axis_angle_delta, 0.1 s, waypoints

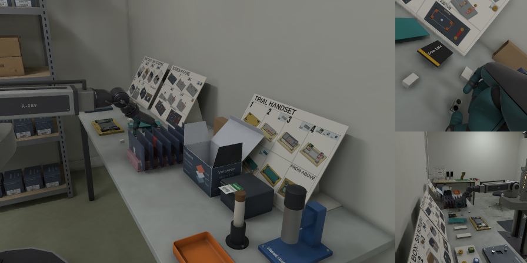R 635 244 836, -2 10 -100, 93 38 2, 18, tips 17 22 104, 17 73 106, 6 37 86, -8 31 78, -18 32 70. Base. Camera 645 -1088 1345, 16 92 -35, 99 -16 2

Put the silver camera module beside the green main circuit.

position: 0.0 0.0 -0.3; rotation: -0.43 -0.10 -0.90 1.5; gripper: 1.8; thumb: -0.1 0.0 0.1; index: 0.0 0.0 0.0; middle: 0.0 -0.1 -0.1; ring: 0.0 -0.1 -0.2; little: 0.1 0.0 0.0
base: 0.0 0.0 0.0
